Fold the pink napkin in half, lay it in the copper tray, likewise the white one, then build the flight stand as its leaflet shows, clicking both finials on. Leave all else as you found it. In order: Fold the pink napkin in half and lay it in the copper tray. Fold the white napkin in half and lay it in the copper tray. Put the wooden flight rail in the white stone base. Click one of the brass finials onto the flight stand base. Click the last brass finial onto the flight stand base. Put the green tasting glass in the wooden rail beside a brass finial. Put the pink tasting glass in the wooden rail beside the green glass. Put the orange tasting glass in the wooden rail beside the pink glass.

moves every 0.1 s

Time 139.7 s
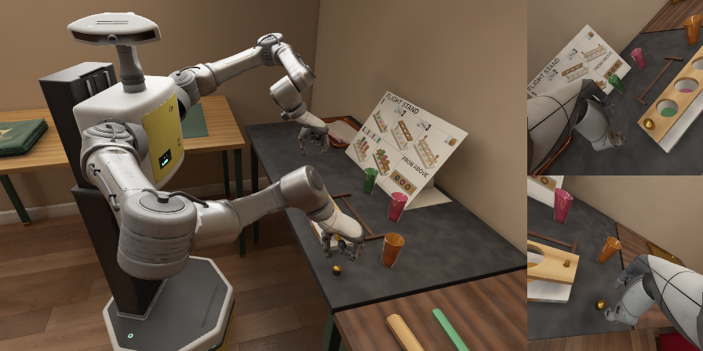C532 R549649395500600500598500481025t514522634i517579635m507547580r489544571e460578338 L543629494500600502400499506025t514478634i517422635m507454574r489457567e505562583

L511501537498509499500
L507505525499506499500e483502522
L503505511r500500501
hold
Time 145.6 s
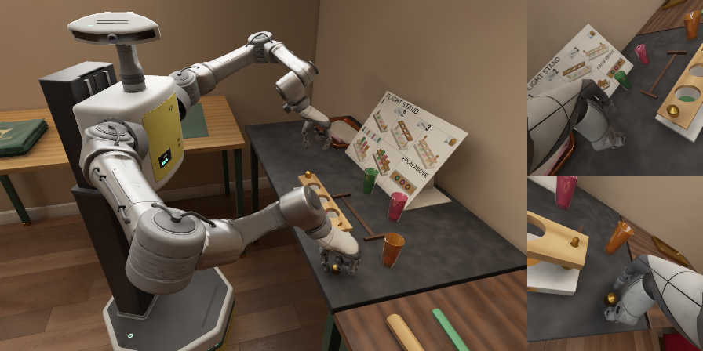C532 R549662395500600500598500481025t514522634i517579636m506547580r489544572e462587339 L547630507500600500402500518026t514479634i517420635m507453580r489457571e497563594

R499500500
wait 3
Rt501505500i500496500
Rt501506500i499495500
Rt501506500
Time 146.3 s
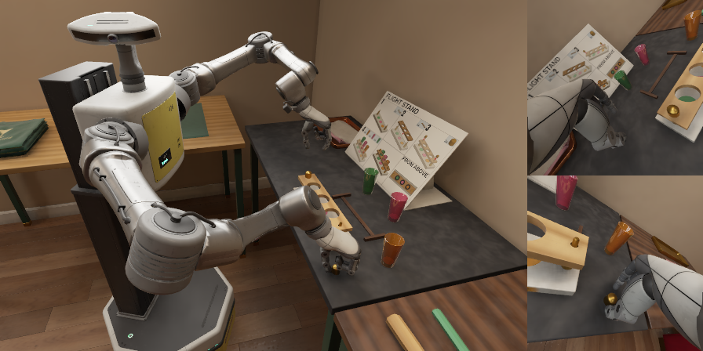C532 R549662395500600500598500481020t515526634i516578636m506547580r489544572e462587339 L547630507500600500402500518026t514479634i517420635m507453580r489457571e497563594

Rt501505500i500494500
Rt501504500i500493500
Rt500504500i500493499
Rt501504500i501491499
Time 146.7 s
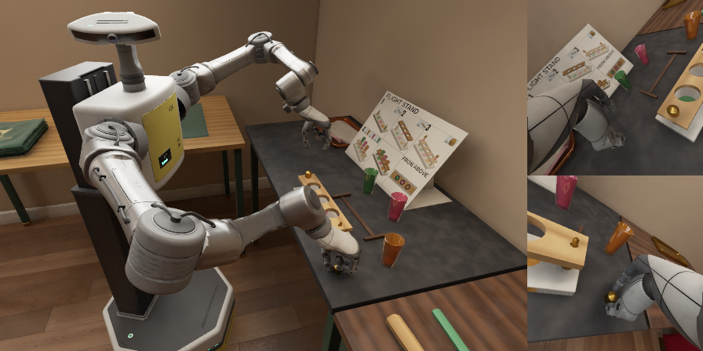C532 R549662395501600500598499481013t515531634i516573636m506547580r489544572e462587338 L547630507500600500402500518026t514479634i517420635m507453580r489457571e497563594

Rt501504500i501492499
Rt500499500
Ri500495500
Rt500503499i500498499
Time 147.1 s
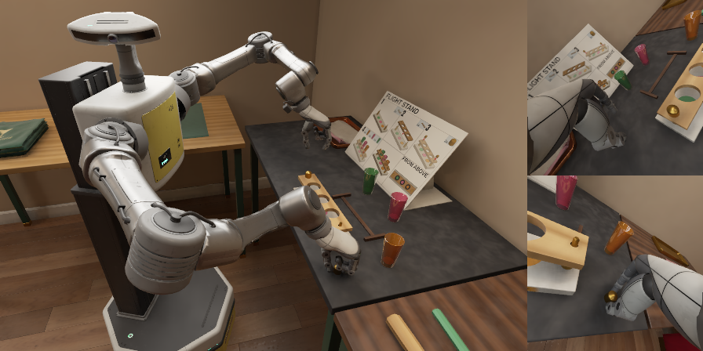C532 R549662395500600500598500481010t515531634i517567636m506547580r489544572e462587339 L547630507500600500402500518026t514479634i517420635m507453580r489457571e497563594

R499499500t501510498i501492498m500500498r500500498
R498497500t502517495i502487495m501500496r500500497
R499493500t501515496r500500497e502494502
R499487500t500508498i501492498m500500497r500500497
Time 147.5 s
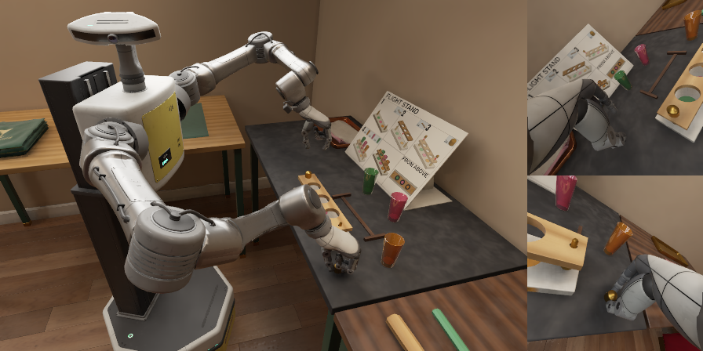C532 R549661395500600500598500481006t516534634i517565635m507547577r489544569e462586338 L547630507500600500402500518026t514479634i517420635m507453580r489457571e497563594

R499482501t500506499i500495499m500500497r500500497
R499483501t500506499m500500497r500500497
R499487500t500506498m500500497r500500497
R500492499t500508498i501493498m500500497r500501497
